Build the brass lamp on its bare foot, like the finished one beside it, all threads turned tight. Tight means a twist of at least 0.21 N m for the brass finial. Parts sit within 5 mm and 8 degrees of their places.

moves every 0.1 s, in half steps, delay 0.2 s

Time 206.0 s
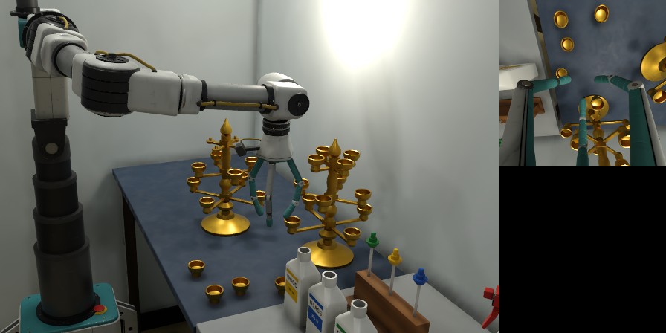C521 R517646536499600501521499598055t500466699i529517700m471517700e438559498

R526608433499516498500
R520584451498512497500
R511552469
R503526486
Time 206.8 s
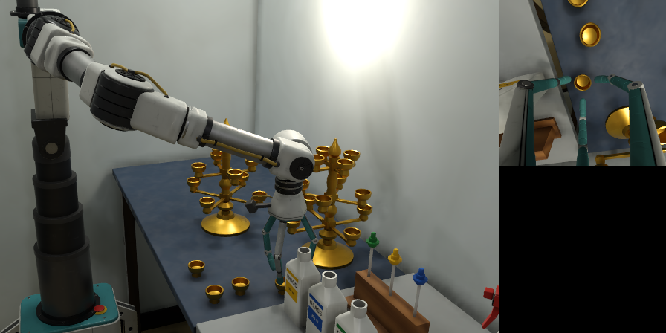C521 R524671521500600500532500595055t500466699i529517700m471517700e442566502

R497520502
R496540505t500502500i497498500m503498500
R495542503t500508500i495497500m505497500
R498528504t500504500i495497500
Rt500504500i495497500m505497500
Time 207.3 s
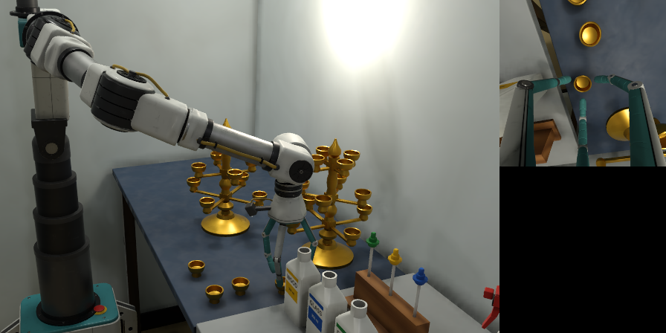C521 R524673521500600500532500595054t500466699i528517700m471517700e442567502

Ri497498499m503498499
Rt500507499i492495498m508495498
Rt500503500i498498500m503498500
Rt500501500i499499500m501499500
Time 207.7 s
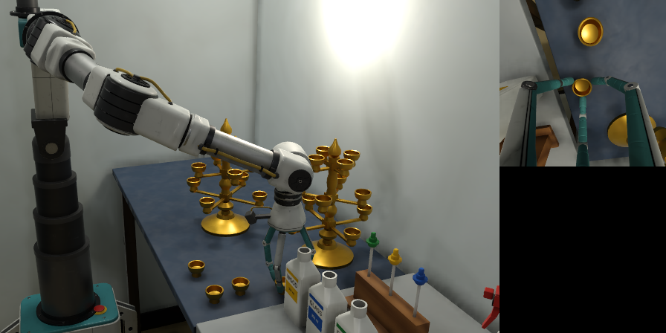C521 R524677522500600500532500595040t500473699i522513700m478513699e443569503

Rt500505499i493496498m506497498
Rt500509497i488493496m512494496
R497492502i489494497m510495497
R496476501t500507498
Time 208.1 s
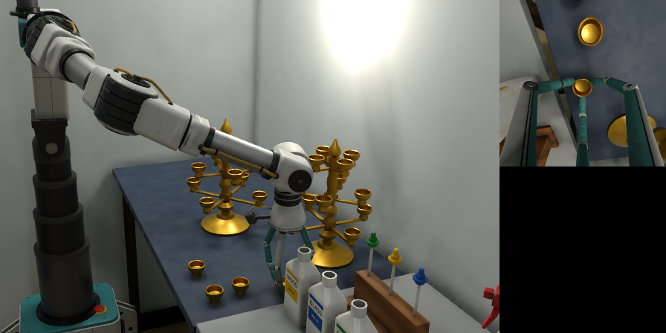C521 R524677522500600500532500595034t500475699i520512699m480511699e443569503

R497456499i490493497
R497436499
R497430502
R497444502
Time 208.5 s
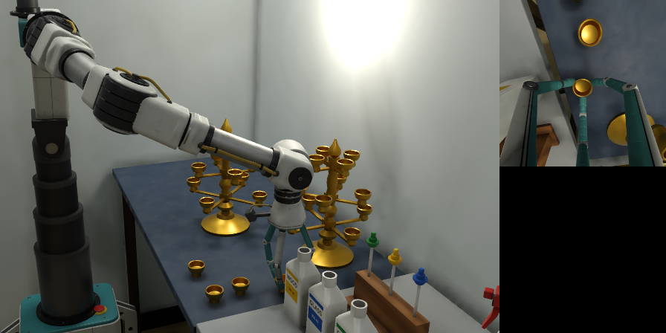C521 R524675521500600500532500595032t500476698i519512699m481511698e442568503

Rt500507498i489492496m510493497
Rt500508498i488492496m511493497
hold
hold
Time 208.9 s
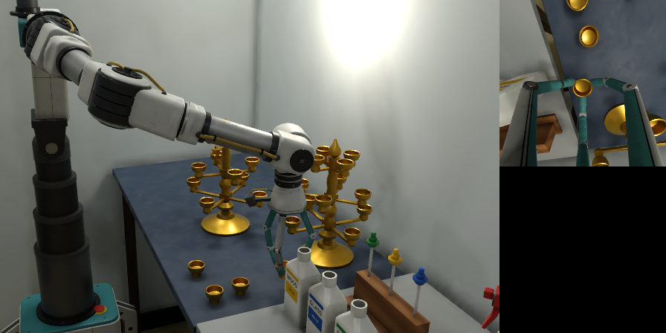C521 R524667521500600500532500595032t500476698i519511699m481511698e441565501

hold
R493468514500488500500
R488438529500474500500
R481404551500458500500
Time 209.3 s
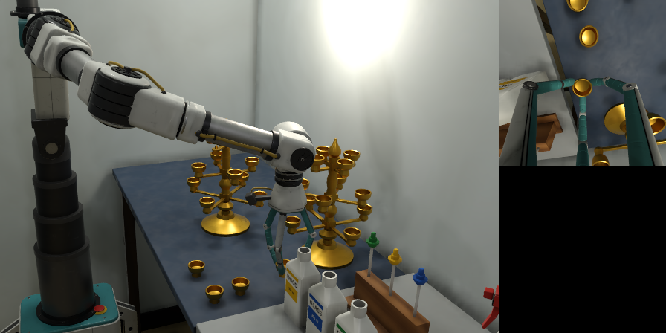C521 R524666521500600500532500595032t500476698i519511699m481511699e441565501

R474384570500448500500
R469376587500442500500
R464376598500438500500
R460382607498436501500e509476503
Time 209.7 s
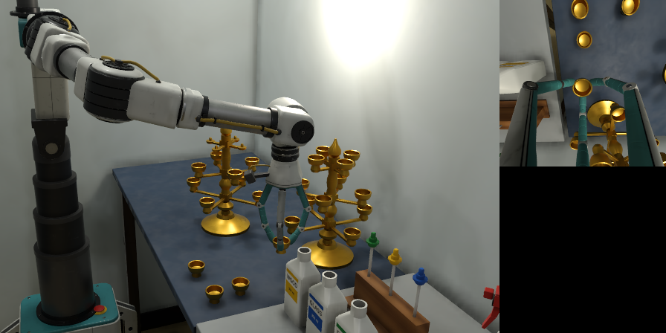C521 R521652529500600500510500599032t500476698i519511699m481511699e439561499

R457388614498436501500
R456394622498436501500
R454402628501436502500
R452410632501436502500
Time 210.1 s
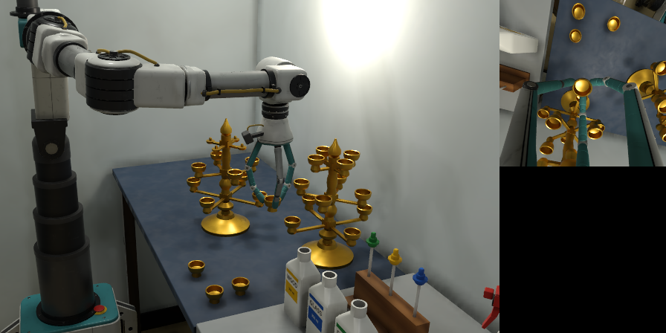C521 R516634546501600500476500597032t500476698i519511699m481511699e439558499

R450416635501438502500
R448424639500438500500
R447432642500438500500
R448442644500438500500
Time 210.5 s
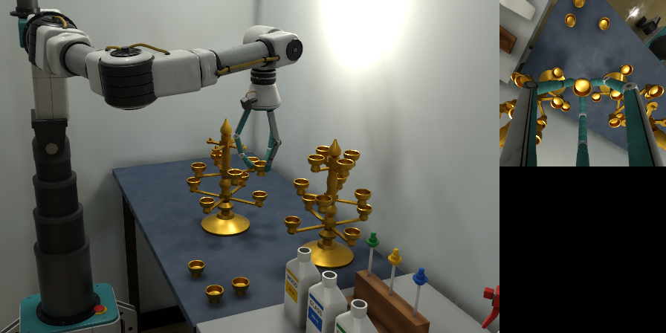C521 R509620567500600500444500583032t500476698i519511699m481511699e445556503

R449452641500438500500
R456466622500448500500
R464476598500458500500e544494553
R476486561501474502500
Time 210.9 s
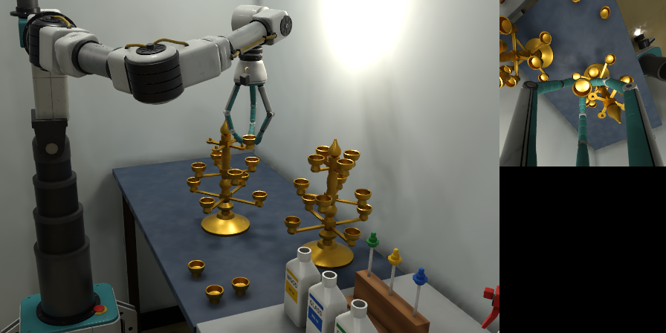C521 R502612589500600500420500560032t500476698i519511699m481511699e456556513

R485492531
Ri488491495
hold
hold
